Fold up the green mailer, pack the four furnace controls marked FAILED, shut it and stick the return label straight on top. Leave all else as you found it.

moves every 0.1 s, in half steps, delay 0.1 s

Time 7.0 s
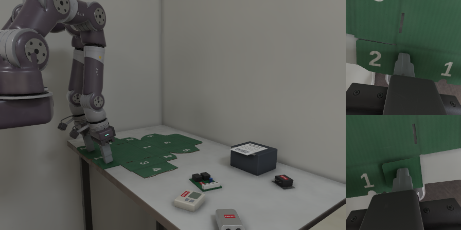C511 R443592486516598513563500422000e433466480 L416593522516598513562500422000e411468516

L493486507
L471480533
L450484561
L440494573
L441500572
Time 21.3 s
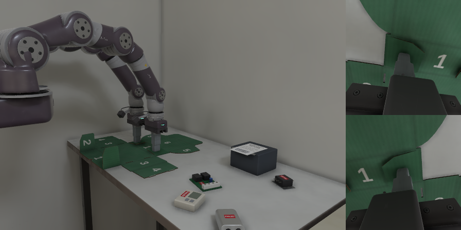C511 R485592519500600500563500422000e455485481 L460592551500600500563500422000e419483530

R500410497 L493400498500510500507
R493414493500494500515 L479402492500522500523
R483438491500468500500 L459432483500552500500
R472466491500440500517 L443468474500582500528
R468488492499426501500 L436488473499596501500
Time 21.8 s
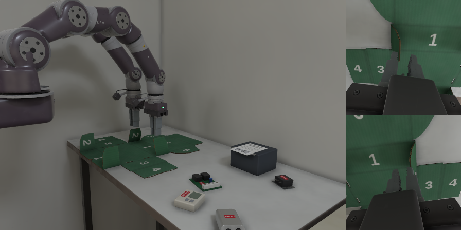C511 R484573518500600501570500429015e452469478 L456572549501600500545500411023e414464528

R466498491499422501516 L434492471499600501519
R463502490500422500500 L434492468500600500500
R459502492500422500516 L432492465500598500519
R455506493500422500500 L425494461499594501500
R448514494500422500515 L418496454500586503506
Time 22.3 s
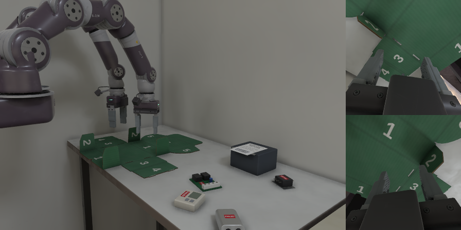C511 R475572516500600500600500492063e447464478 L439570542501600500457500410081e407453525

R432526501500428500500 L410500442501556501500
R421538506500436500512 L407506434500524500503
R422546508500446500500 L418526440499508501500
R432550506500456500500 L438550454499504501500
R460550504501474501500 L467574474
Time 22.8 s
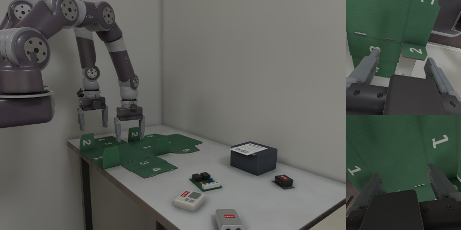C511 R457581517500600499585500553090e438466483 L416572527500600500422501437090e402447520

R484546501 L489584491
R499526499 L500556500
L500518500
R497498497501500499500
hold
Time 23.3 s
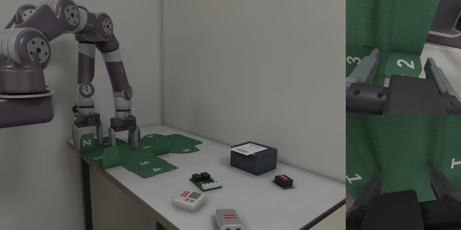C511 R452590518499600500578501563090e436473486 L412588524500600500422499437090e409461522

hold
hold
hold
R501498499
R501498499 L501500499
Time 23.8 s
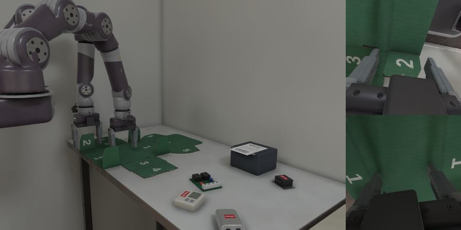C511 R452590518500600500578500563090e436473486 L412588524500600500422500437090e409461522

R500500500
hold
hold
L499498499
R501502499 L500498500
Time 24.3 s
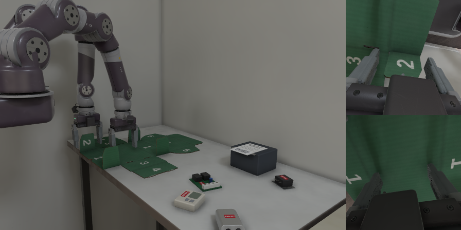C511 R452590519500600500578500563090e436473486 L412588524500600500422500437090e409461522

R503510500 L503498503
R503514500 L504500504
R500512500 L504500504
R500510500 L503498503
R499510499 L504498502
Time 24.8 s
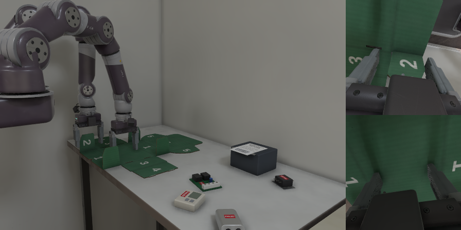C511 R452593519500600500578500563090e437476487 L413588526500600500422500437090e409461523

R499512499 L504498502
R499518496 L504500502
R499520496 L508494506
L514482512
L518474516
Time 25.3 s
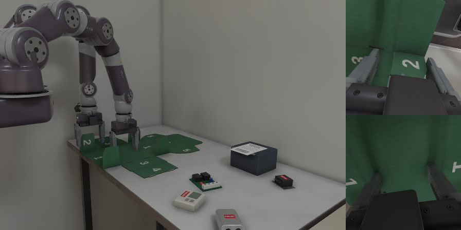C511 R453594519500600500578500563089e437477487 L414587526500600500422499437091e409461523

L522470518
L526468519
L529470522
L533474526
L537476531
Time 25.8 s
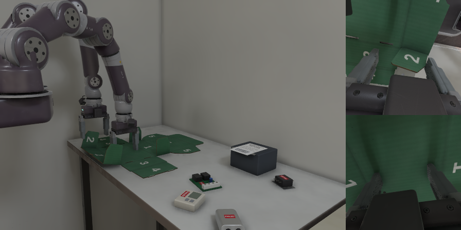C511 R453594519500600500578500563089e437477487 L419579530499600499422498437092e406455523

L539482529
L539490529
L537498531
L536504529
L533510526
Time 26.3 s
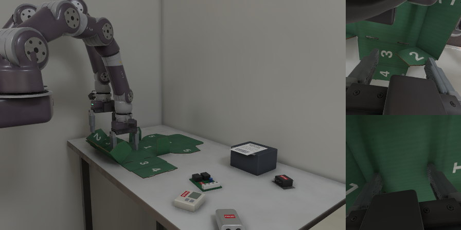C511 R453594519500600500578500563089e437477487 L427575537498600499422498437091e406453525

L530514524
L526520522
L525524521
L517524515
hold
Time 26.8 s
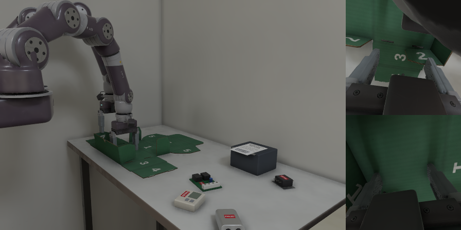C511 R453594519500600500578500563089e437477487 L435577543499600499422498438089e408458527

hold
hold
R496486493500502500496
R492452491500504500469
R479424484
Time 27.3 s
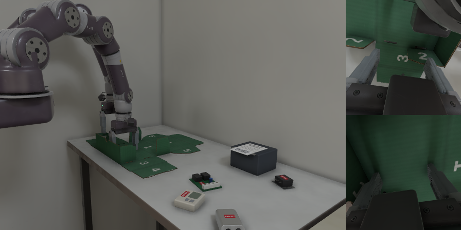C511 R452591519500600500579500562077e437476487 L436578544499600499422498437089e408459528

R464420468500500500475
R450426456500500500500 L492510494
R446440452500500500494e482458484 Le496512496
R453480459
R461520468
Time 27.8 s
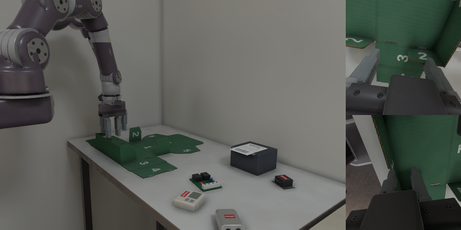C511 R442574510500600501579499561030e430456480 L435577543499600499422499437089e408459528

R477552481
R492566491
R499550499
R499526499500500500496
R499510499
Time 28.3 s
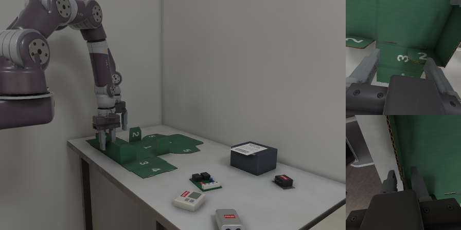C511 R438586507500600500579500561029e429463483 L436578543499600499422498437089e407459527

R499504499500500500474
R499502499
R500502500
R500504500
R500506500 L497506497
R500508500 L510484507501502499500
R500510500 L529460522501504499500
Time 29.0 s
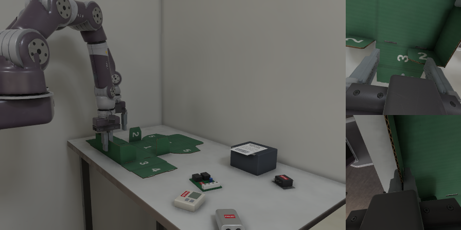C511 R438587507500600500579500561007e429465484 L435577543499600499422499437089e407459527

R500514500 L559464546
R500516500 L580488559
L583518562
R500518500 L571542552
L540570525
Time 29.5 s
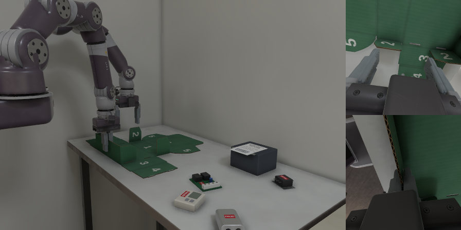C511 R438588507500600500579500561007e429465484 L451573555499600499421499439090e411465531

L511584500
L492560488
L483520485
L482490484
L482476484
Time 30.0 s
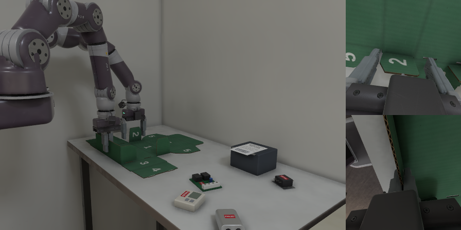C511 R438588507500600500579500561007e429466484 L455588557499600500421499439090e415479533

L478472482
L477472481
L472474479
L470474476
L467476474
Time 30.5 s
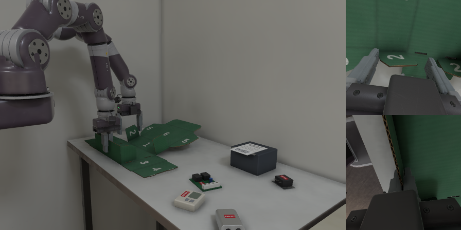C511 R438589507500600500579500562007e429466484 L451580553501600501421501439092e412469531

L464480471497500503492
L465488472
L464496473498502504493
L467502476
L468508478496500504494
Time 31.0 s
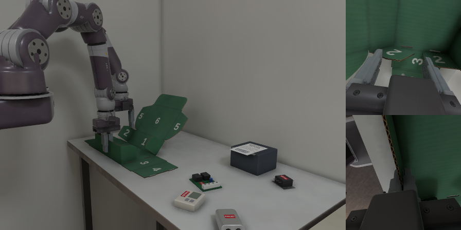C511 R438589507500600500579500562007e429466484 L442575547502600501421502439079e408459527

L471512481
L474516481
L472522479
L474526481498500504500
L482528490
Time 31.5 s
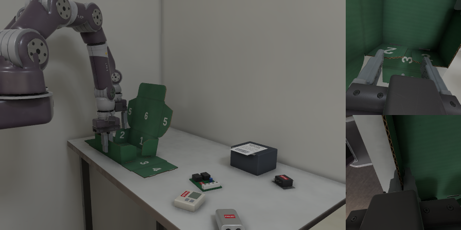C511 R438589507500600500579500562007e429466485 L437576543502600501421502439073e407458526

L490528495
hold
hold
R500508500500502500517
hold
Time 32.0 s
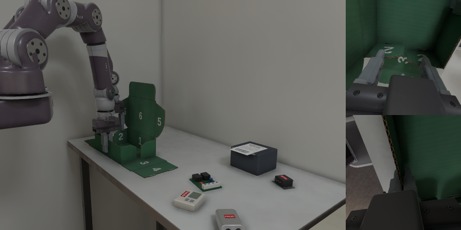C511 R438589506500600500579500562007e429466485 L435577542502600502421503439071e407458526

hold
hold
R501492501499500501504
R503448503
R510402502500500500500
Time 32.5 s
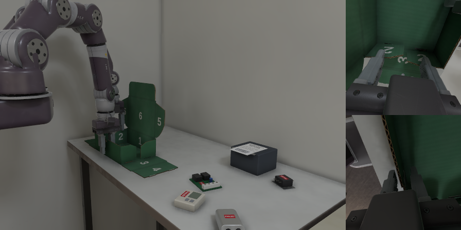C511 R437589506500600500579500561028e429466485 L435577542502600502421502439071e407458526

R533392491500510500500
R559410478499522501493
R586438463499536501500
R603460452497550500489
R608478442497568500500
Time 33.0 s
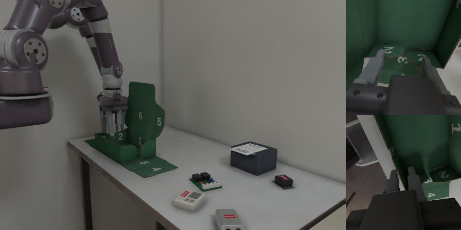C511 R449566501499600501587500548021e434448472 L435577542502600502421502439071e407458526

R605490434499582499495
R597498428499594499500
R591502428497600500497
R588502428497600500500
R590504426499600499494
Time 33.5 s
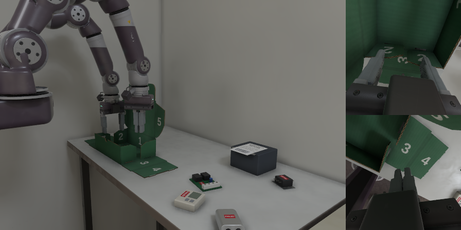C511 R475563483499600501597501474006e449446459 L435577542501600502421502439071e407458526

R590504426499602499500
R585508433500596494500
R565530455512562478500
R542552477522526457500
R526560492527508447500
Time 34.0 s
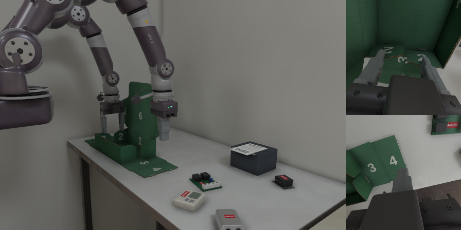C511 R496566465506600504548501412000e461450448 L435577542501600502421502439071e407458526

R517558500528502446500
R514556500524492453500
R508554503520484462500
R503550509513474479500
R497544508506468492500
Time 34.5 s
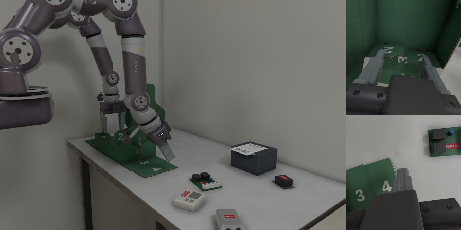C511 R501582464546585526550500413000e465465446 L435577542501600502421502439071e407458526

R497526506501478499500
hold
R500500503500498500500
hold
hold
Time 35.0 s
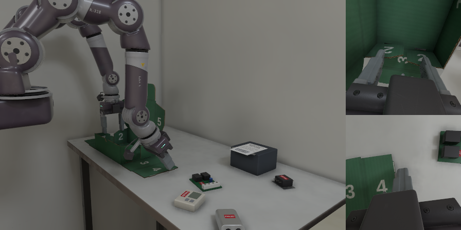C511 R501588465544583535563500422000e469472444 L435577542501600502421502439071e407458526

hold
hold
R501502504
R501502507
R500500506
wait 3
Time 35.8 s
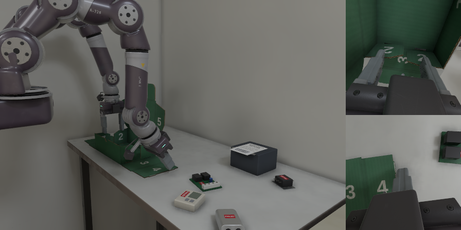C511 R501588466544583535563500422000e469472444 L435577542501600502421502439071e407458526

R497510503
R493518501
R493518504
R494516505
R496512507
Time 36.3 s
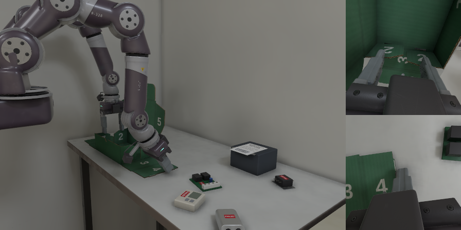C511 R500591466544583535563500422000e469474445 L435577542501600502421502439071e407458526

R494508508
R491504511
R491502514
R493500513
R497494508
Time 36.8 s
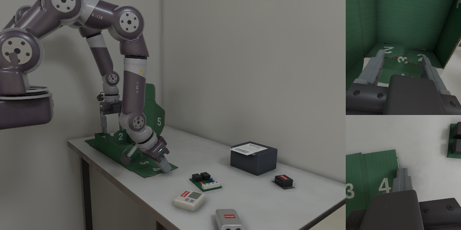C511 R498592467544583535562500422000e469476447 L435577542501600502421502439071e407458526

R497482508
R495472510
R493468513
R490466515
R487464521
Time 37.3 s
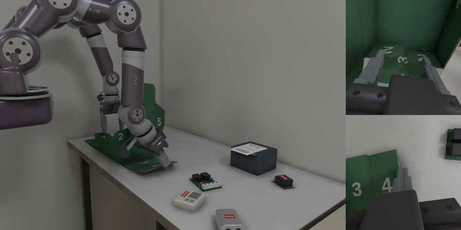C511 R497586468544583535562499422000e467471447 L435577542501600502421502439071e407458526

R482466525
R479470531
R478478532
R479488528
R484498524501498501540
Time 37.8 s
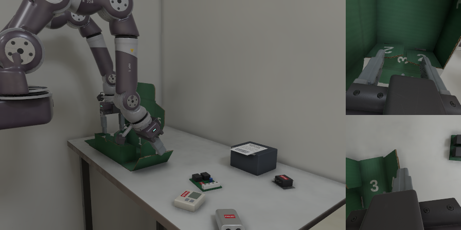C511 R493578474544583535562499422000e460461451 L435577542501600502421502439071e407458526

R490502515500500503540
R497502508500500500540
R498504504500500500518
hold
hold
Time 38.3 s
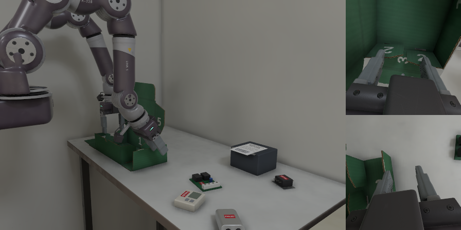C511 R491577476544582535562500422047e459461453 L435577542501600502421502439071e407458526

R500508503500498503500
R501530504511498512500
R500548506522500520500
R491522511529500525500
R484494521529500525500
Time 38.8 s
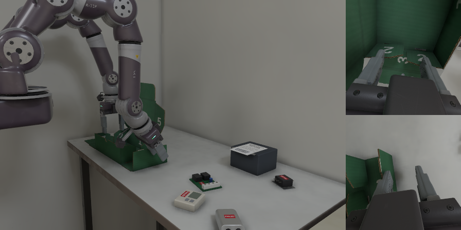C511 R491582476536582545562515423046e464466450 L435577542501600502421502439071e407458526

R478478532528500523500
R475470537526500522500
R469474540525500521500
R466480543523500519500
R463488546519498515500
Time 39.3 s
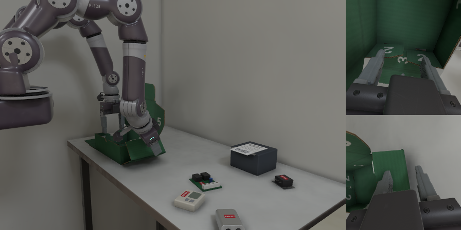C511 R485577484520574564555546430047e468466446 L435577542501600502421502439071e407458526

R462492547512498510500
R462500547
R463504548
R466504546497500497500
R469504540493500493497
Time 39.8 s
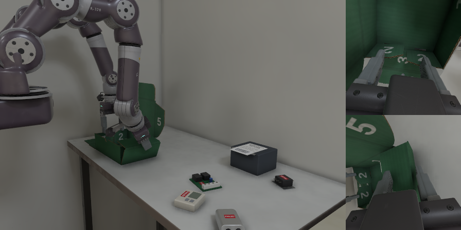C511 R475576497516570570553554434047e464467454 L435577542501600502421502439071e407458526

R479508525482498487497
R493514510474498481500
R501516501470500476497
R504520499470500474491
R504526499470500474500
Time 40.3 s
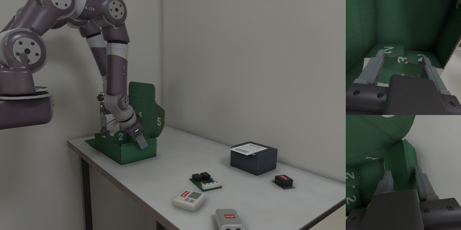C511 R472579500527579555560531426037e453465465 L435577542501600502421502439071e407458526

R506532497470500476494
R507534496472502479500
R507532493477502481493
R507526493486500488500
R507524493493500496500
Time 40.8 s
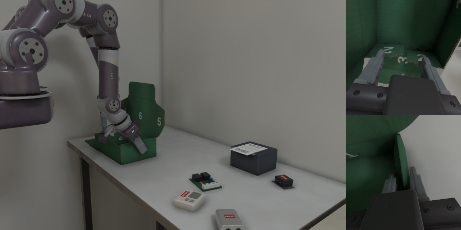C511 R472586500543583537563502422025e444469474 L435577542502600501421502439071e407458526

R506516495
R504508496499502501475
hold
R503502497499500499500
hold
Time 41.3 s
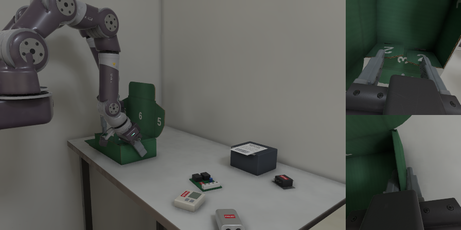C511 R473588499543583535562501422015e444472475 L435577542502600501421502439071e407458526

hold
hold
R500504500499500501504
R500508503
R500514503
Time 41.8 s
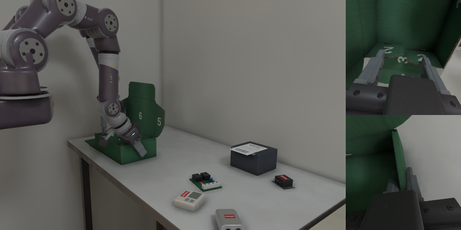C511 R473589499544583535562500422014e444472476 L435577542501600502421502439071e407458526

R501518501
R501522501
R500522503
R500524503
R501524504
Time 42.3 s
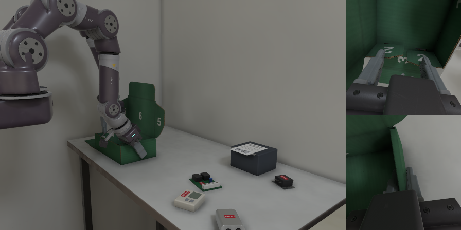C511 R473590499543584534562500422014e444473476 L435577542501600502421502439071e407458526

hold
R501522504
hold
hold
R501520504504498496507
